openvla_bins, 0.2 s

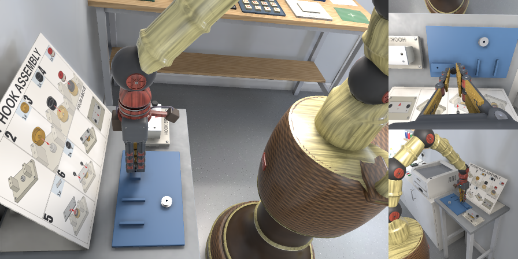R -147 81 733, -13 69 71, 14 72 -68, 16. Camera 658, 13 -69 -71

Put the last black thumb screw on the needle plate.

132 113 120 134 97 97 24
